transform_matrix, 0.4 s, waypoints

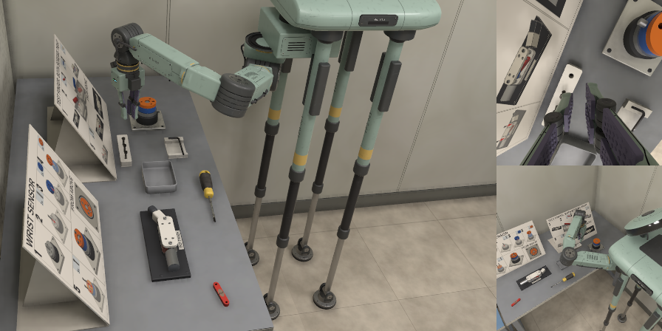R 647 28 117, 0 -1 -100, -92 -40 1, 15. Base. Camera 815 1570 1075, -28 -76 -59, -96 27 11
matrix: 0.401 -0.916 -0.002 0.647 -0.916 -0.401 -0.011 0.028 0.009 0.007 -1.000 0.117; gripper: 0.015
base: 0.000 0.000 0.000

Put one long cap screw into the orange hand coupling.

matrix: 0.487 -0.874 0.003 0.667 -0.874 -0.487 -0.001 0.060 0.003 -0.002 -1.000 0.077
